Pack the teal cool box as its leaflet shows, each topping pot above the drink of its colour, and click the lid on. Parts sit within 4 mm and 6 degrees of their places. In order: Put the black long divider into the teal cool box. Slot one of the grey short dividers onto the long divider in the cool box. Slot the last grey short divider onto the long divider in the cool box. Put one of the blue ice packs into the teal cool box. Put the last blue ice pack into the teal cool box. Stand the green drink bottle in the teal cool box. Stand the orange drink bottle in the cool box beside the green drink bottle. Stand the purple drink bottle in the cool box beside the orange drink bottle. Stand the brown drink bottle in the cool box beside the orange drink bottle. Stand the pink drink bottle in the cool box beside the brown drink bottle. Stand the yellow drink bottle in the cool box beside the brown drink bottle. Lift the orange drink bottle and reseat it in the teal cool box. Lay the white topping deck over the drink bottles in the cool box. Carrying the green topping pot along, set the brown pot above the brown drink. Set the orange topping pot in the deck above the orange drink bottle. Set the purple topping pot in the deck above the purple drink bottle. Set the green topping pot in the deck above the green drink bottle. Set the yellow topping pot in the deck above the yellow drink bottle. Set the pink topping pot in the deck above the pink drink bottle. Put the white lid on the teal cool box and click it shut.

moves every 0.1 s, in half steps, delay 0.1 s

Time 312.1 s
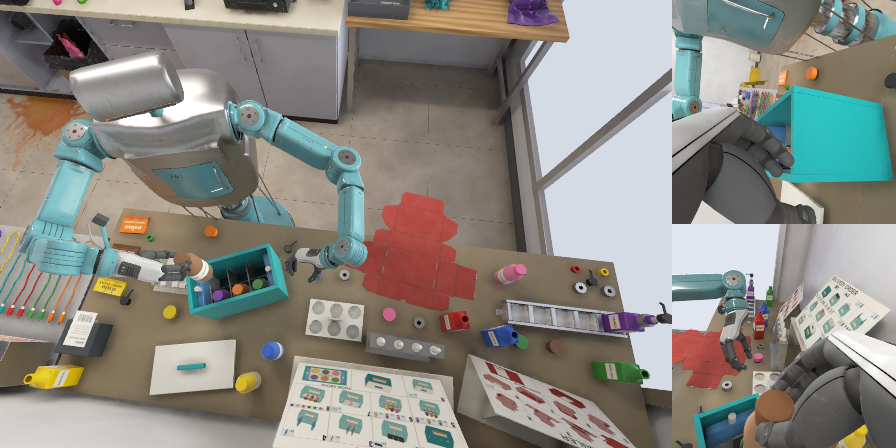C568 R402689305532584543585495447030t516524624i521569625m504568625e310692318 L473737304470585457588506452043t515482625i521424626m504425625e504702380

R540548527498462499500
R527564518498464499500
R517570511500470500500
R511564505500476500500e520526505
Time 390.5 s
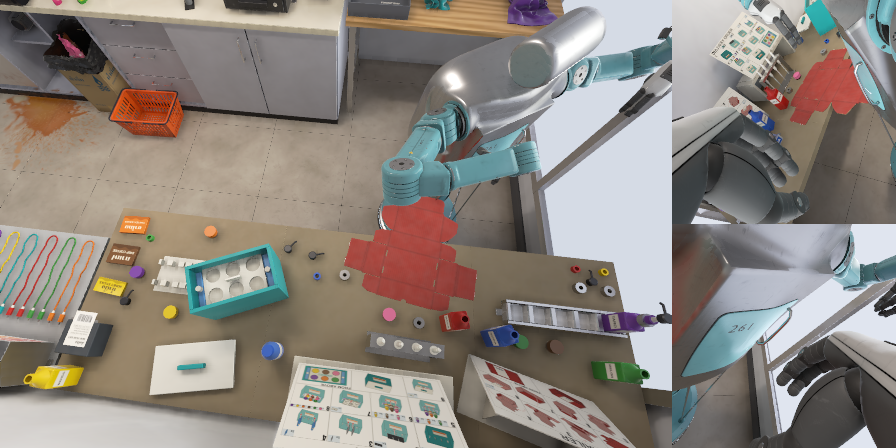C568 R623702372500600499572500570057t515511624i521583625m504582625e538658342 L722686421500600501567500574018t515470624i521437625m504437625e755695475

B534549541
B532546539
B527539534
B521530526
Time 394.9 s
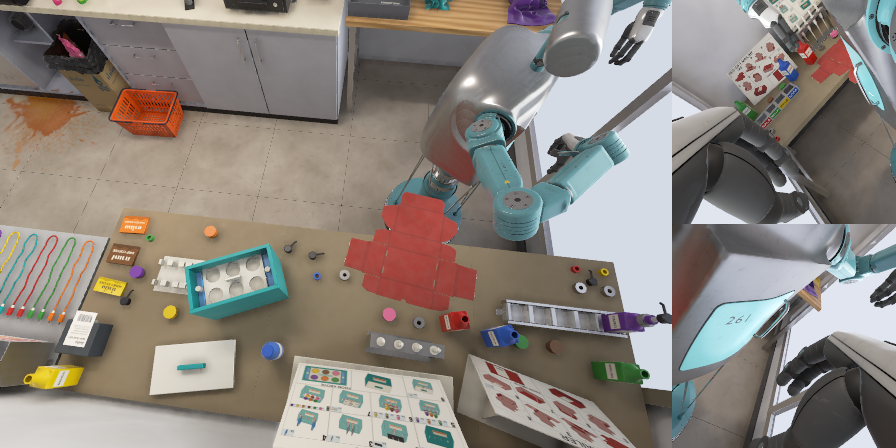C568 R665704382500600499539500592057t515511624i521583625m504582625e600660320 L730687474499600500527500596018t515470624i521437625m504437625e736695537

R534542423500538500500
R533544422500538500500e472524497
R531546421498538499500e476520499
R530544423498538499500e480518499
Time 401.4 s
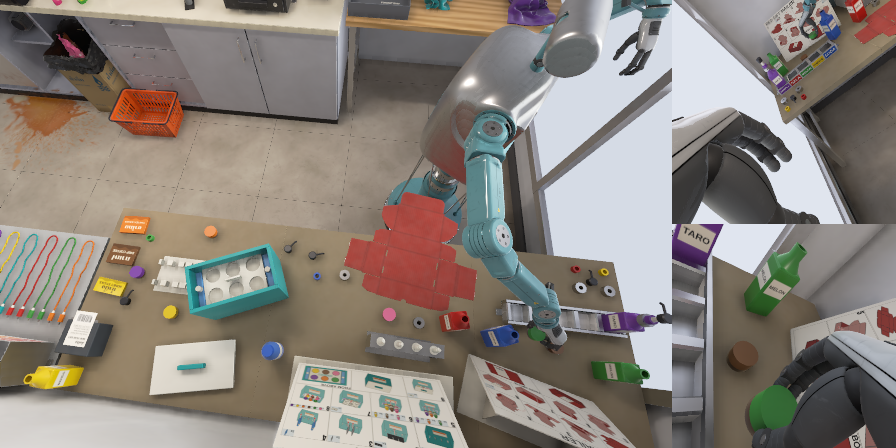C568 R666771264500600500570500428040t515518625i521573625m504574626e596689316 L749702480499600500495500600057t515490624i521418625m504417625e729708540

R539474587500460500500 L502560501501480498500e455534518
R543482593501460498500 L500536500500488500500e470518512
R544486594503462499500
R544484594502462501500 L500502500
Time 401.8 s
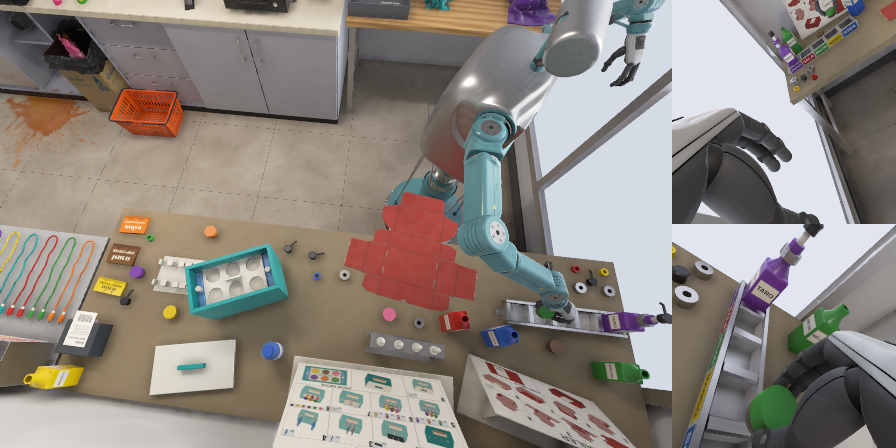C568 R673766280500600499585500448040t515518625i521573625m504574626e592686317 L749712480499600500482500598057t515490624i521418625m504417625e720716543

R545486597502462501500
R545484597500462500500
R545486597500462500500e527488496
R543486596500462500500
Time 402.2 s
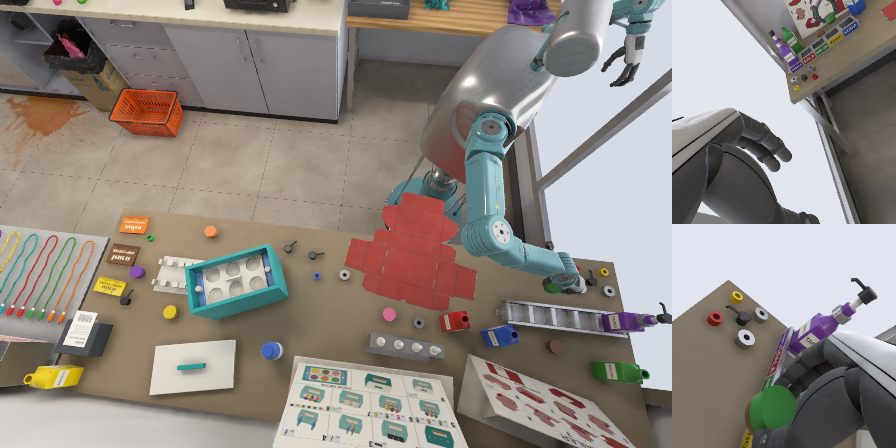C568 R684763302500600500597500476040t515518625i521573625m504574626e594685316 L749712480499600500482500598057t515490624i521418625m504417625e720716543

R543484596502462501500 L500500500
R543484596503462499500
R545484597503462499500e548488498
R545486597500462500500e556486499
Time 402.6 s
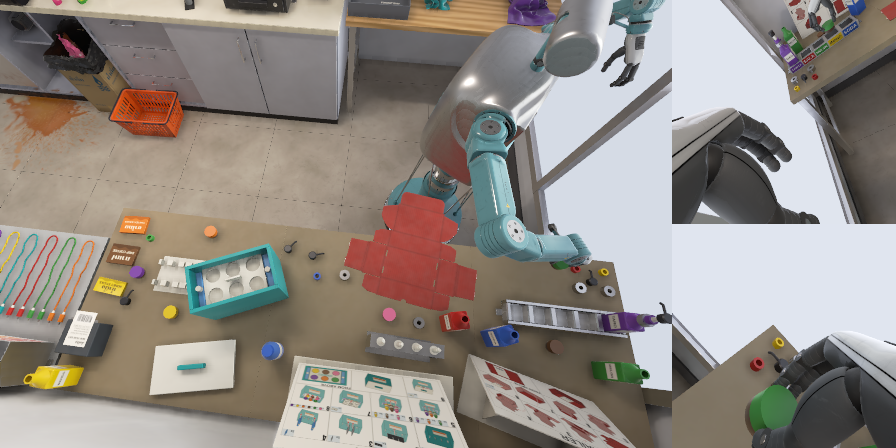C568 R693760322500600500600500504040t515519625i521573625m504574626e602683315 L749712480499600500482500598057t515490624i521418625m504417625e720716543

R544484594500462500500e562488502
R543486596500462500500e567494505
R543484596500460500500e568494507
R545484597500462500500e572496512
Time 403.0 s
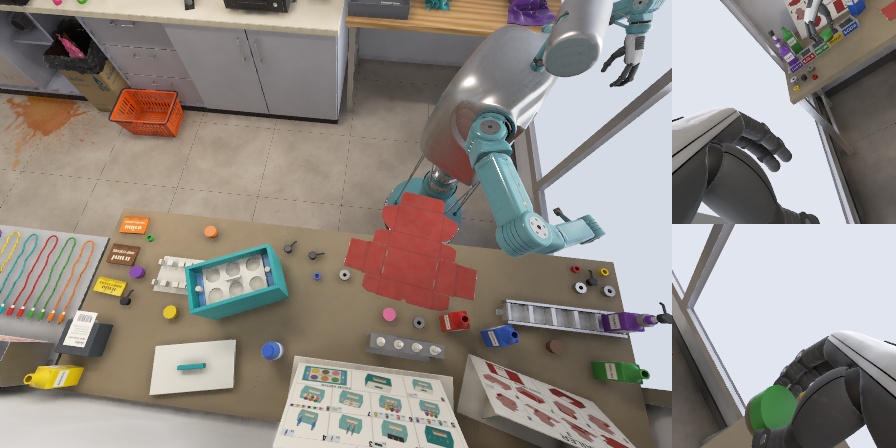C568 R703757342500600500595500531040t515519625i521573625m504574626e615681315 L749713480499600500482500598057t515490624i521418625m504417625e720716543

R546484595503462499500e572494516
R543484596503462499500e577500521
R543484596500462500500
R544486594500462500500
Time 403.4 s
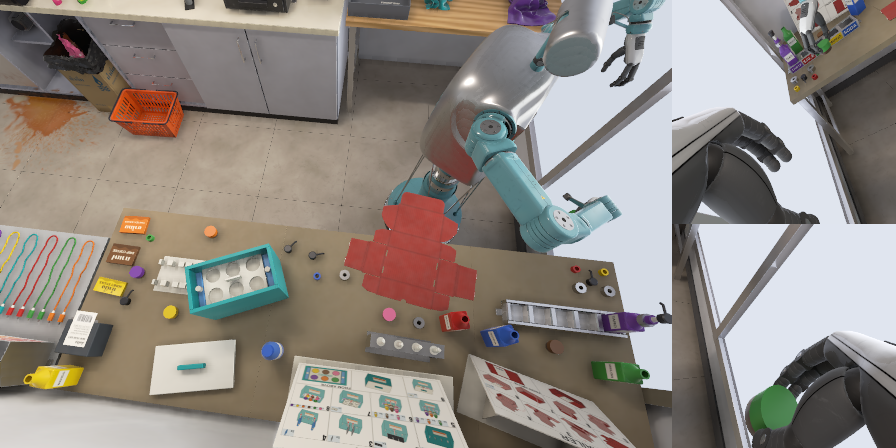C568 R712753362500600500583500556040t515519625i521573625m504574626e630680319 L749713480499600500482500598057t515490624i521418625m504417625e720716543

R545484592501462498500
R535488581501468498500
R527490561500476500500e552504531
R517494538500486500500
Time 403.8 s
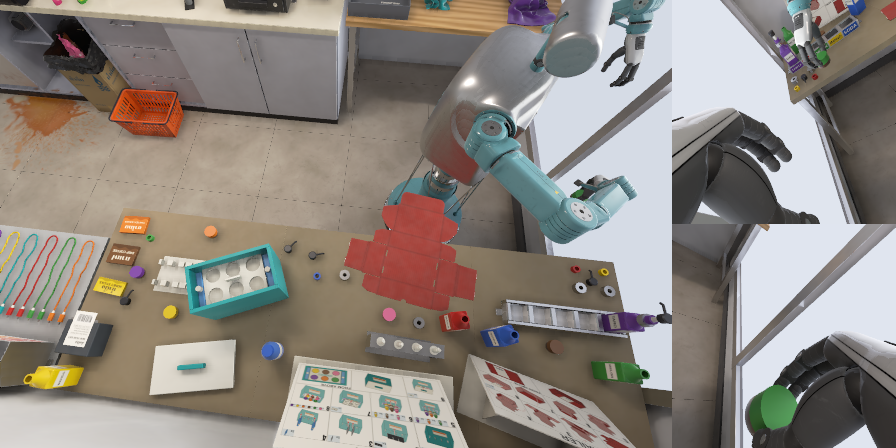C568 R720750380500600500566500575040t515519625i521573625m504574626e645683325 L749712480499600500482500598057t515490624i521418625m504417625e720716543

R507496517
hold
hold
hold
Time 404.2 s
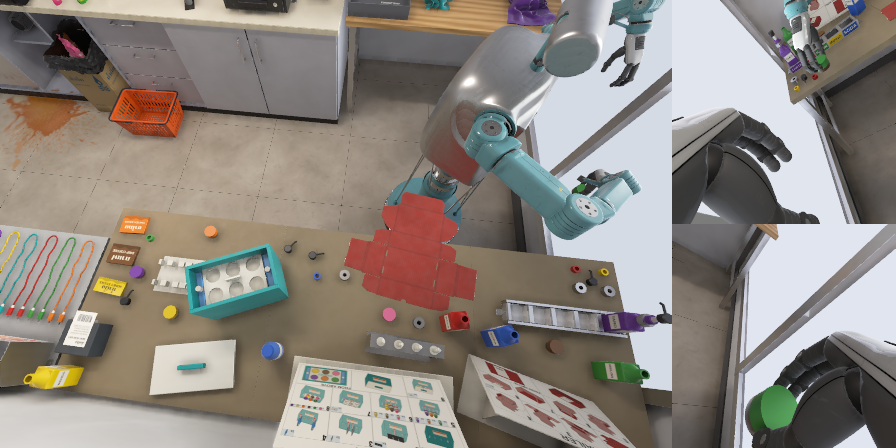C568 R722750384500600500563500578040t515519625i521573625m504574626e650682328 L749712480499600500482500598057t515490624i521418625m504417625e720716543

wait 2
R501500498
hold
R499500497
hold
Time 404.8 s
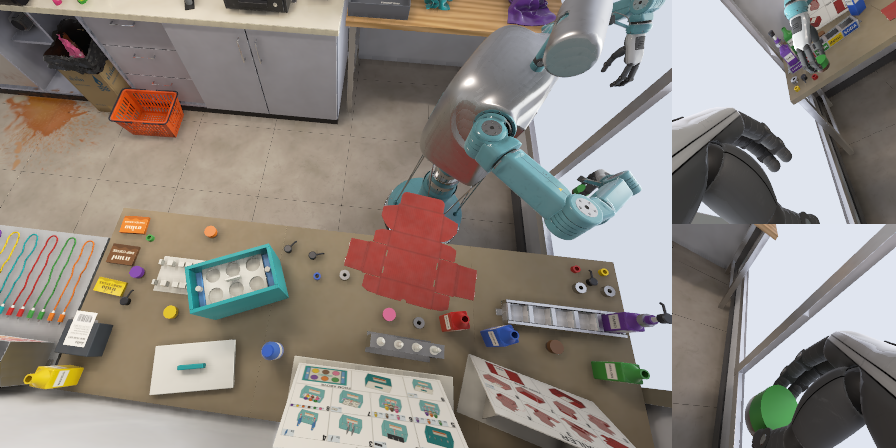C568 R722750384500600500563500578040t515519625i521573625m504574626e650683328 L749712480499600500482500598057t515490624i521418625m504417625e720716543

hold
hold
B500500498
B500500494
B500500487
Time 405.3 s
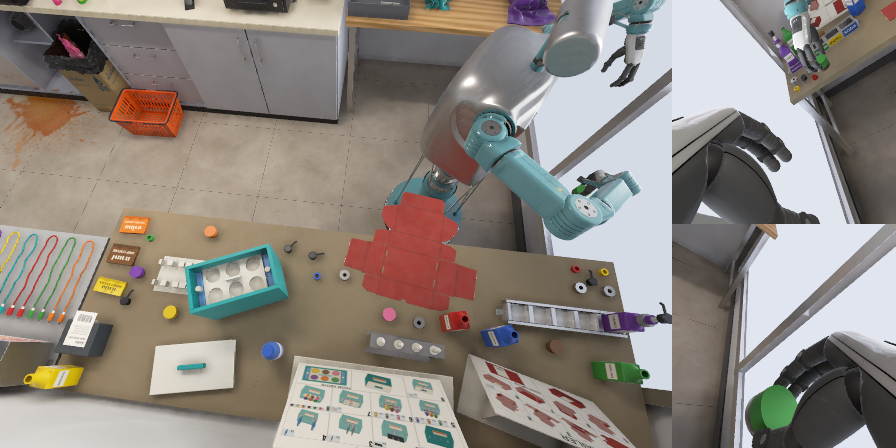C568 R722750383500600500563500577040t515519625i521573625m504574626e649683328 L750712480499600500482500598057t515490624i521418625m504417625e720716543

Rt499504499m500498499 B500500480
B500500473
B500500467
B500500461
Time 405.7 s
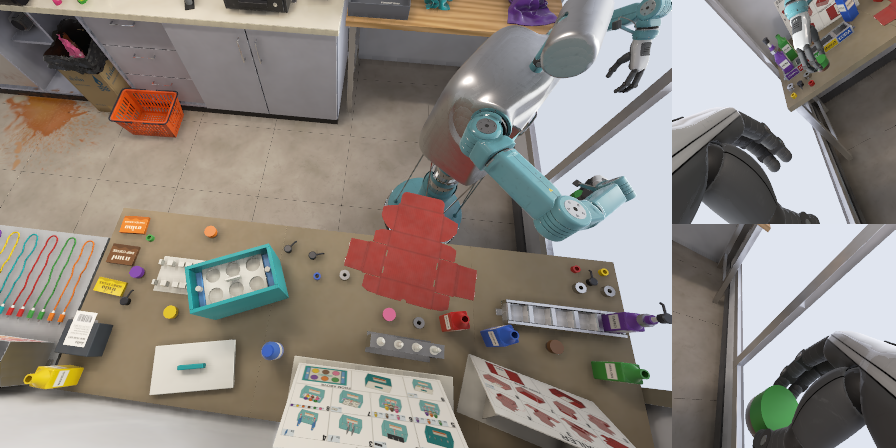C568 R717750377500600500569500573040t514518624i521573625m504574625e642683327 L752712472499600500489500599057t515490624i521418625m504417625e726716538

B500500455
B500500449
B500500444
B500500439
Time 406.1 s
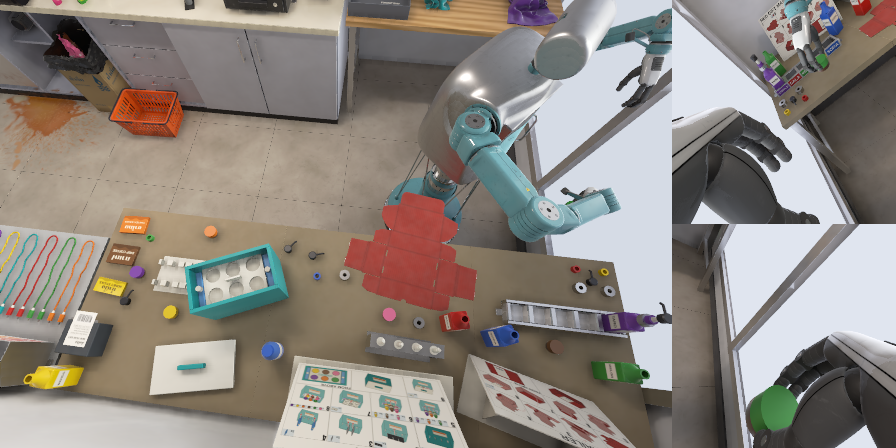C568 R708750367500600500577500564040t514518624i521573625m504574625e626683327 L754712457499600500501500600057t515490624i521418625m504417625e737716524

B500500435
B500500431
B500500427
B500500424
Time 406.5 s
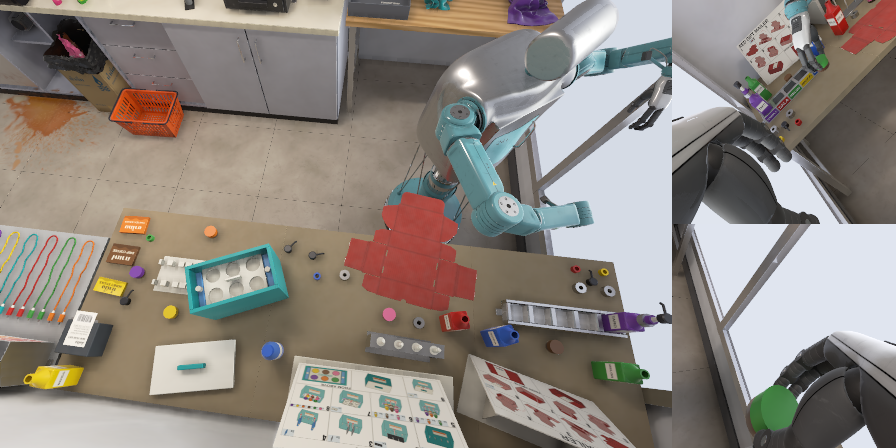C568 R688750352500600500589500545040t514518624i521573625m504574625e602683330 L753712429499600500524500597057t515490624i521418625m504417625e750716502

B500500421
B500500419
B500500418
B500500418
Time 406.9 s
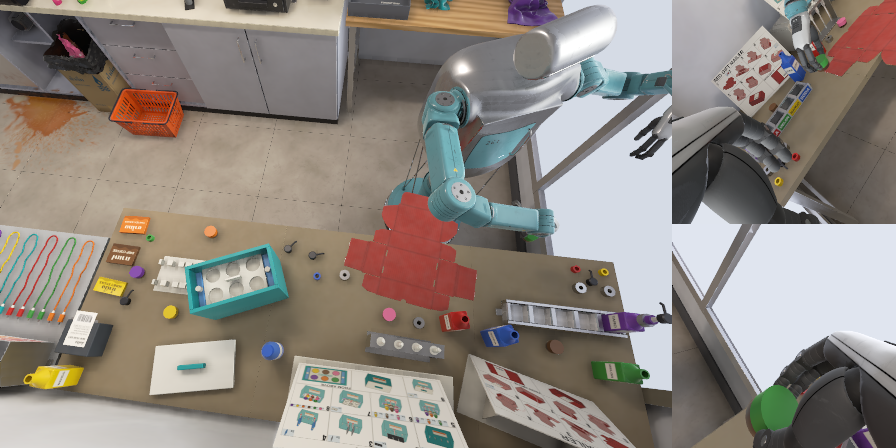C568 R666750342500600500597500525040t514518624i521573625m504574625e575683341 L746712404499600501544500590057t515490624i521418625m504417625e760716472

B500500417
Rt501504500 B500500417
B500500418
B500500419
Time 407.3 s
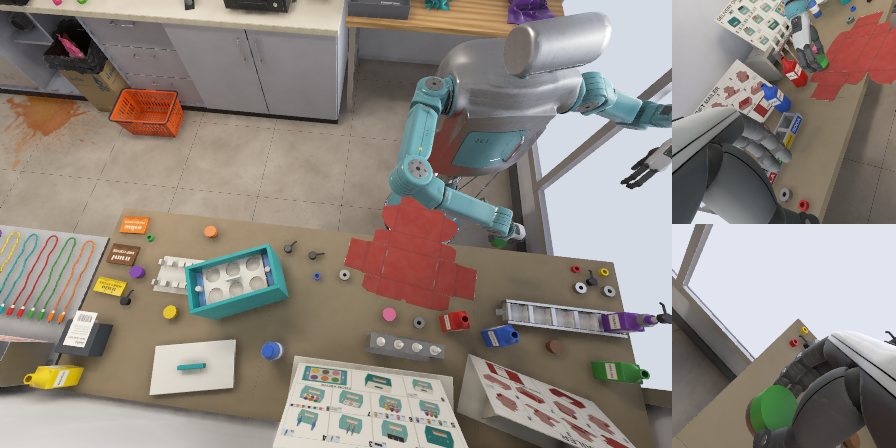C568 R635750337500600500600500496040t514518624i521573625m504574625e549683359 L729712373499600501568500574057t515490624i521418625m504417625e762716439

B500500421
B500500423
B500500427
B500500430
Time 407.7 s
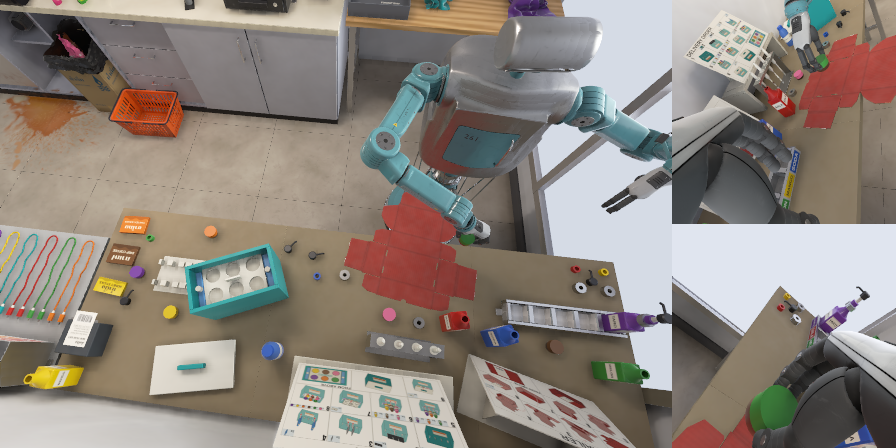C568 R608750340500600500596500473040t515518624i521573625m504574625e530683381 L708712352499600501583500555057t515490624i521418625m504417625e756716408

B500500434
B500500438
B500500443
B500500449
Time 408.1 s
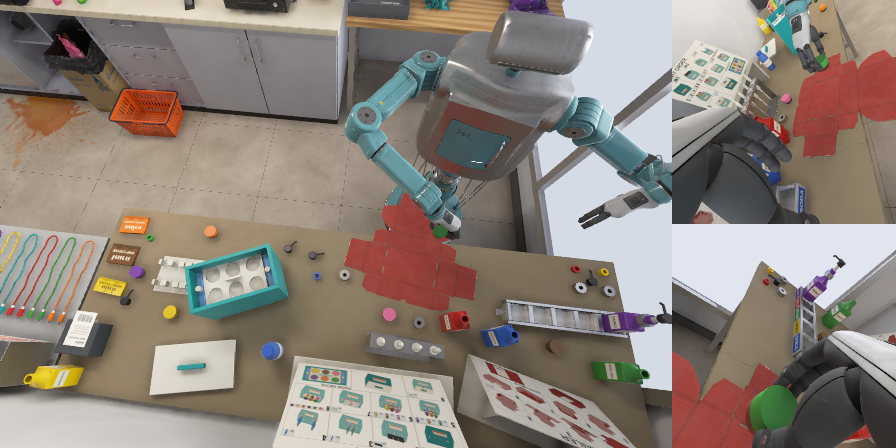C568 R587750346500600500589500454040t515518624i521573625m504574625e519683404 L688712339500600501593500538057t515490624i521418625m504417625e745716383

B500500454
B500500460
B500500466
B500500473
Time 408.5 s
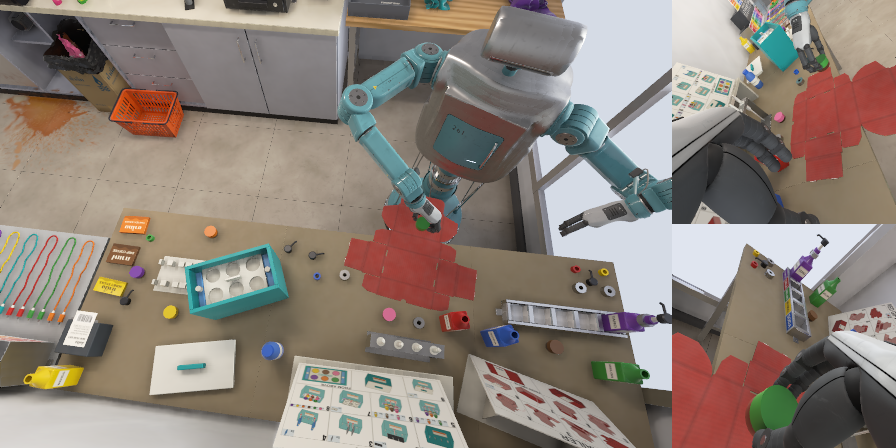C568 R575750353500600500582500443040t515518624i521573625m504574625e514683420 L674712333500600501597500526057t515490624i521418625m504417625e734716367

B500500479
B500500486
B500500493
hold
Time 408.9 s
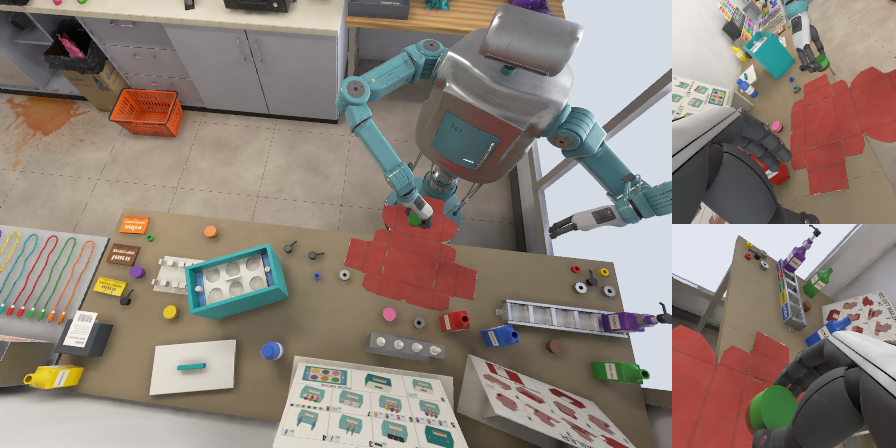C568 R569750357500600500578500438040t515518624i521573625m504574625e512683429 L666712331500600501598500519057t515490624i521418625m504417625e729716361

hold
L500512482500492500500
L501524462500482500500
L501536445500470500500
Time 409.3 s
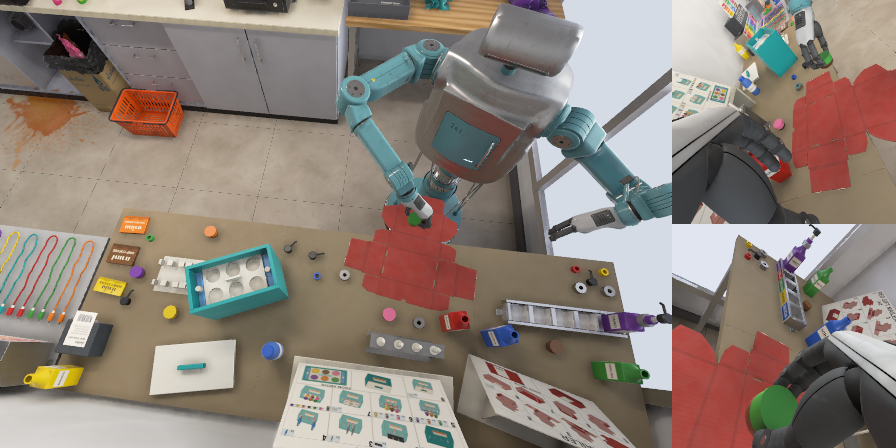C568 R569750357500600500578500438040t515518624i521573625m504574625e512683429 L666714328500600501597500523057t515490624i521418625m504417625e728717361

L502544434500464500500
L503548428500462500500
L505548424498462499500
L508548426498460499500
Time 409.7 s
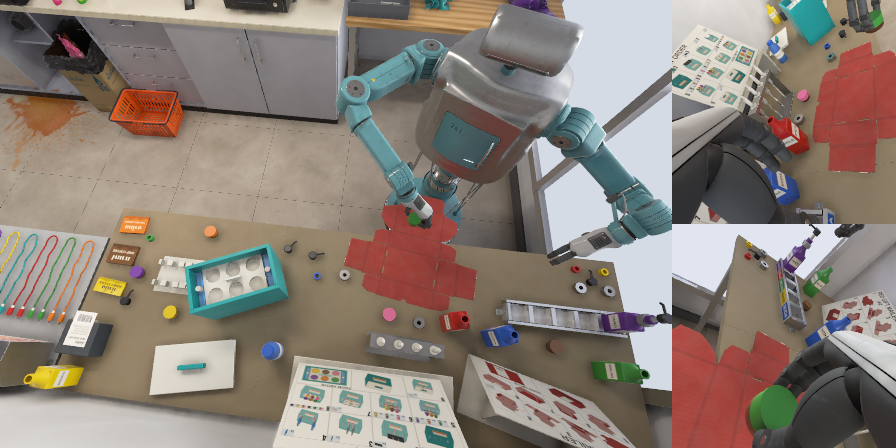C568 R569750357500600500578500438040t515518624i521573625m504574625e512683429 L666722316500600502590500543057t515490624i521418625m504417625e728719362

L510548427497460501500
L512550428497460501500
L514550429498460499500
L516548428498460499500
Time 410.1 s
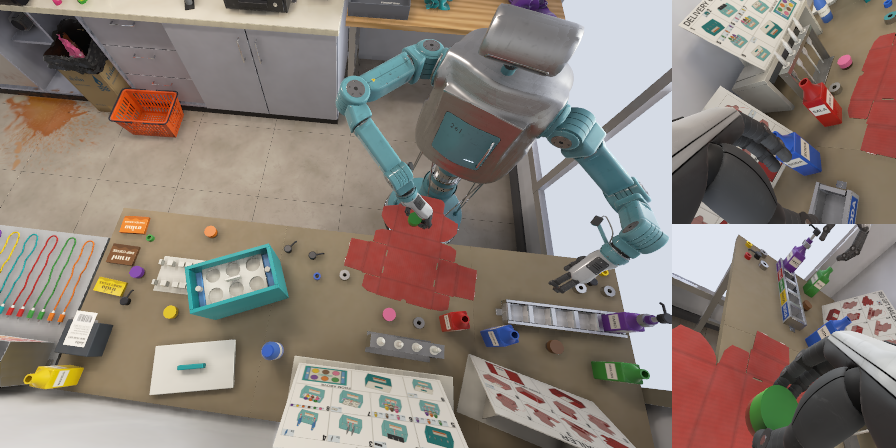C568 R569750357500600500578500438040t515518624i521573625m504574625e512683429 L669734299499600501572500570057t515490624i521418625m504417625e728719362

L518548429498460499500
L520548429497460501500
L524548431497460501500
L527548433498460499500
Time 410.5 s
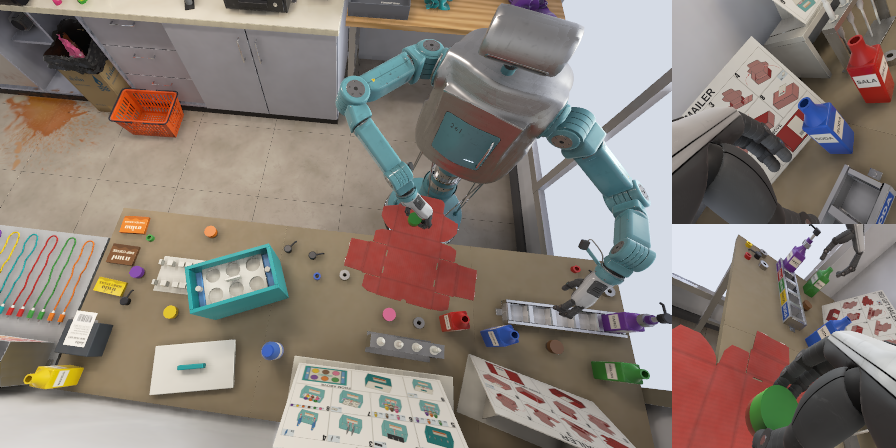C568 R569750357500600500578500438040t515518624i521573625m504574625e512683429 L672744284499600501549500587057t515490624i521418625m504417625e726719360

L530548432498460499500
L532548433498460499500
L535548435497460501500
L539548437497460501500
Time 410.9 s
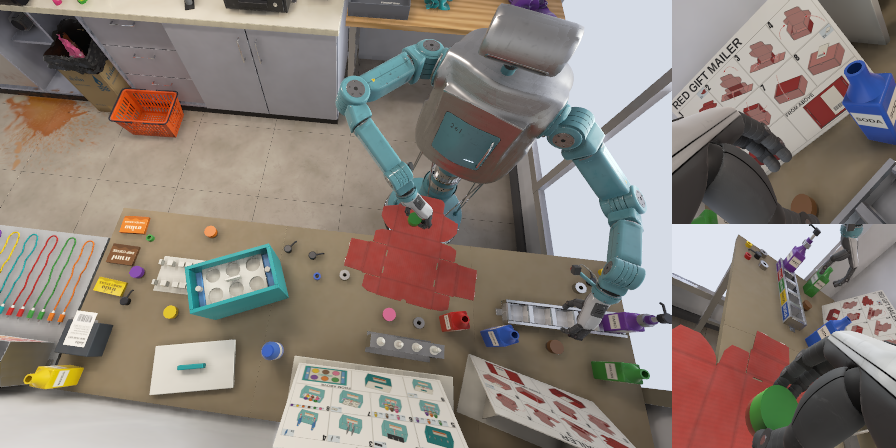C568 R569750357500600500578500438040t515518624i521573625m504574625e512683429 L678753272500600501527499596057t515490624i521418625m504417625e722720355

L542550438500460500500
L542552443500460500500
L539556450498460499500
L531562460498460499500
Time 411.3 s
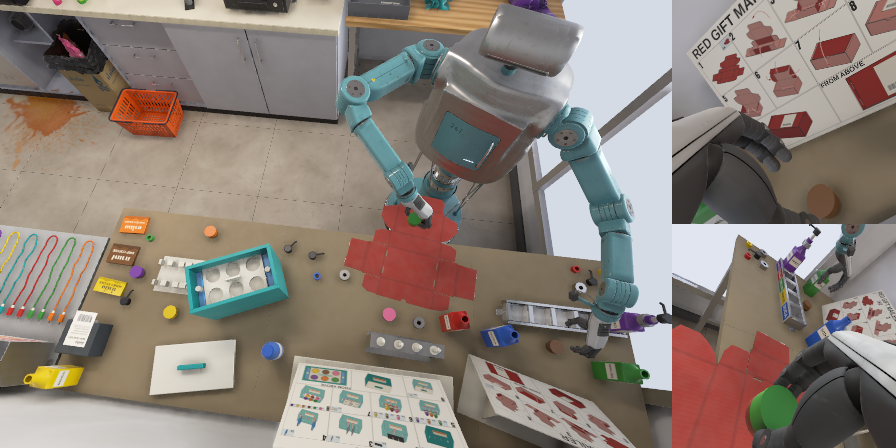C568 R569750357500600500578500438040t515518624i521573625m504574625e512683429 L687765259499600501495499600057t515490624i521418625m504417625e715723350

L522568469498460499500
L515574479498462499500
L510576485498464499500
L506564492498470499500
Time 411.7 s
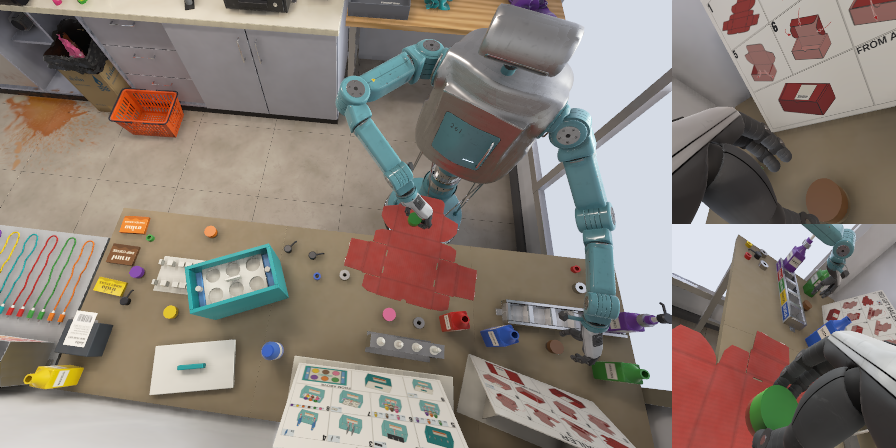C568 R569750357500600500578500438040t515518624i521573625m504574625e512683429 L692779253500600500468500595057t515490624i521418625m504417625e705728347

L502546496498478499500
L500524500500488500500
hold
hold
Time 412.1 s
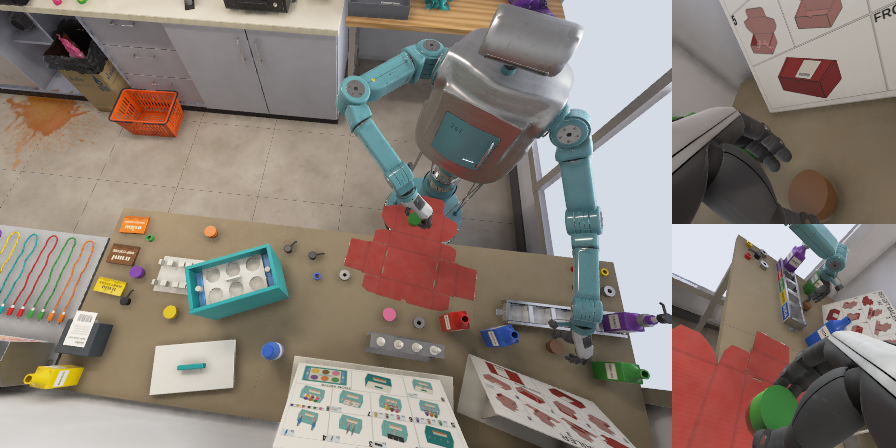C568 R569750357500600500578500438040t515518624i521573625m504574625e512683429 L692788252500600500456500590057t515490624i521418625m504417625e698731345

L497516501
L497532501
L497538501
L500532500
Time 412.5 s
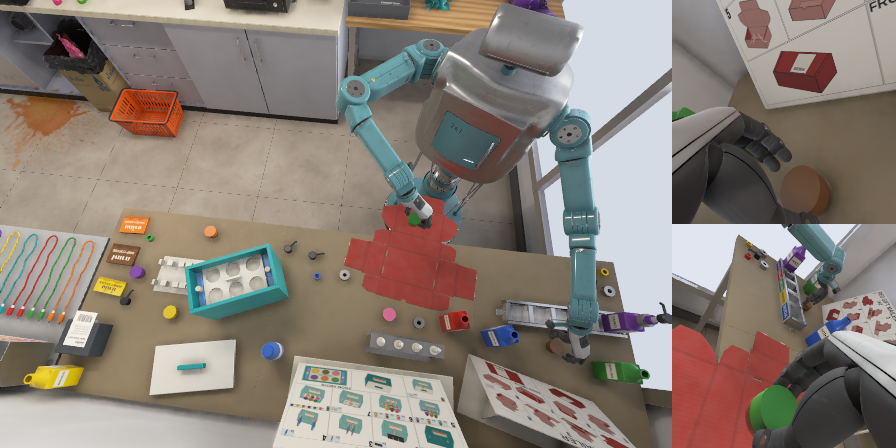C568 R569750357500600500578500438040t515518624i521573625m504574625e512683429 L692792252500600500456500590057t515490624i521418625m504417625e696732345

L500518500
hold
L500500500498500499500
hold
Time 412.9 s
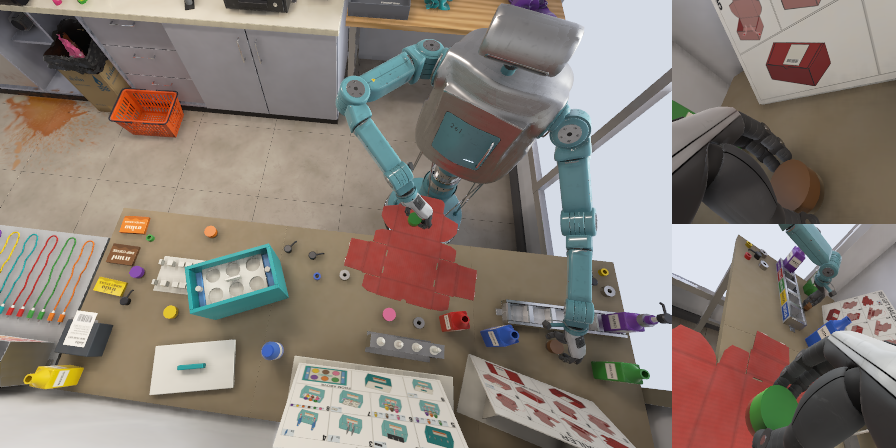C568 R569750357500600500578500438040t515518624i521573625m504574625e512683429 L692795252500600500456500590057t515490624i521418625m504417625e695732345

hold
Lt500494500i500505500m500505500
hold
Lt500494500i500505500m500505500
Lt500496500i500505500m500505500
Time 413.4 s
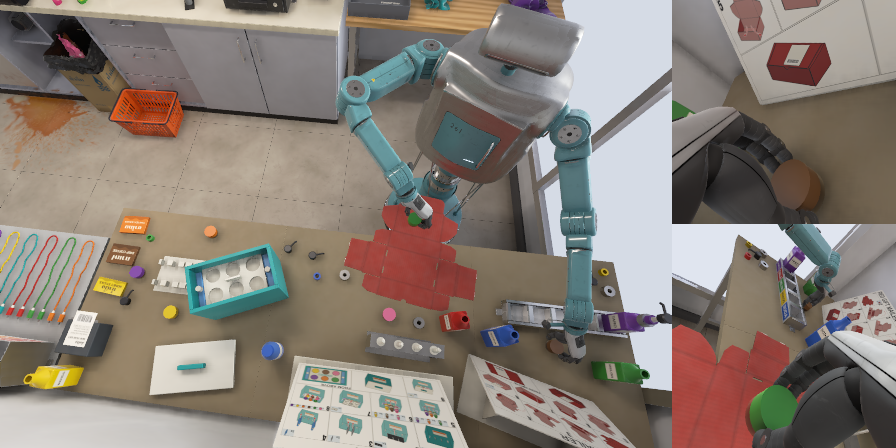C568 R569750357500600500578500438040t515518624i521573625m504574625e512683429 L692795252500600500456500590050t515486624i521421625m504421625e695733345

Lt500496500i500505500m500505500
Lt500496500i500505500m500505500
Lt500501500i499500500m500505500
Li500499500m500505500
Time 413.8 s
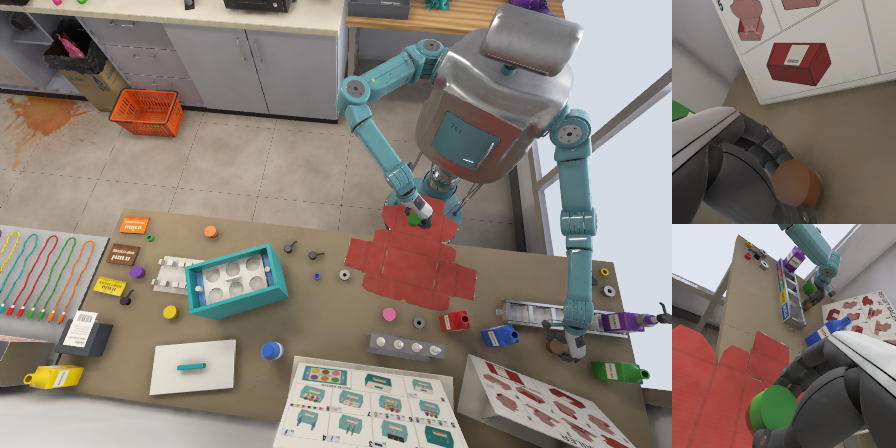C568 R569750357500600500578500438040t515518624i521573625m504574625e512683429 L692795252500600500456500590041t515482625i521426625m504426625e695733345

Lt500496500i500503500m501500500
Lt500494500
L498488499t500493499
L498466499m500501499
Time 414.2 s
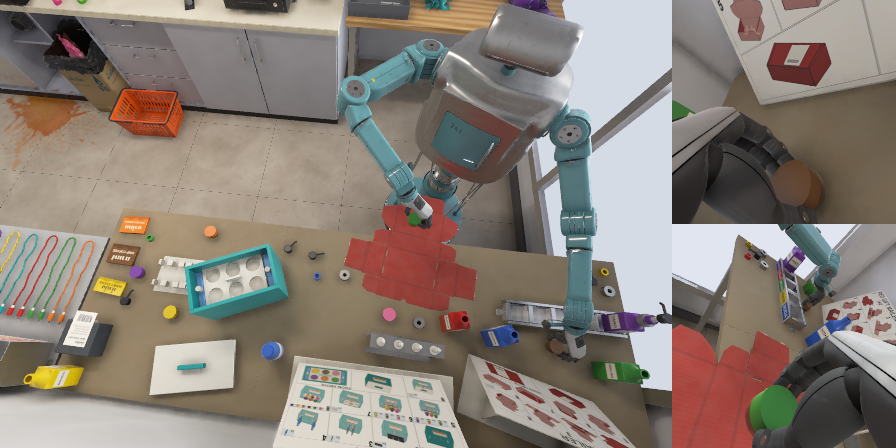C568 R569750357500600500578500438040t515518624i521573625m504574625e512683429 L692795252500600500456500590041t515483625i521427626m504427625e695733345

L491440504500506500500t500496499i500503499
L478420513500518500500
L458414521500526500500
L441418528502530501500e538484508
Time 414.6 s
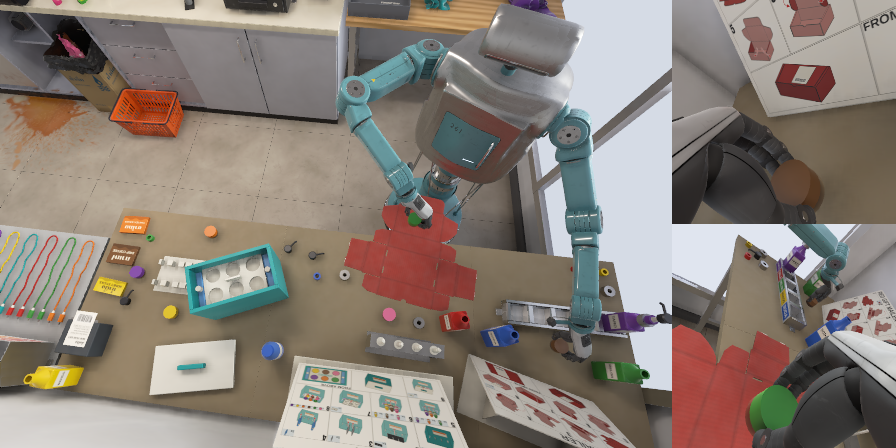C568 R569750357500600500578500438040t515518624i521573625m504574625e512683429 L690784253500600499461501592040t515482624i522427625m504427625e700732347

L430422532502530501500
L427424533502532501500
L427424533502532501500
L427422533500530500500
